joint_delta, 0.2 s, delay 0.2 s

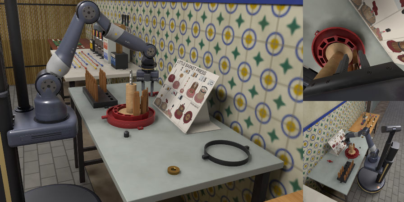R joints 5 36 80 0 64 113, 536 -42 137, 0 0 -100, 88 -48 0, 32. Torso joints 429. Base. Camera -17 -1335 587, 38 86 -33, 92 -40 3

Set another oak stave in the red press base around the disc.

R391507481505512514500 B500500500
